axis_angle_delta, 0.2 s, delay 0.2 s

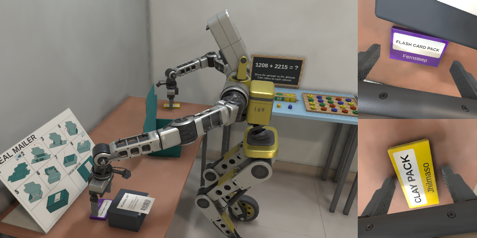R 468 -281 776, -1 0 -100, 23 -97 0, 74. L 457 651 810, 14 1 -99, -11 99 0, 110. Base. Camera -21 1339 1565, 23 -85 -47, -96 -26 0

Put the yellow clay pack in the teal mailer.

right position: 0.0 0.0 -0.1; rotation: 0.79 -0.20 -0.57 0.2; gripper: 4.9
left position: 0.0 0.0 0.0
base: 0.0 0.0 0.0
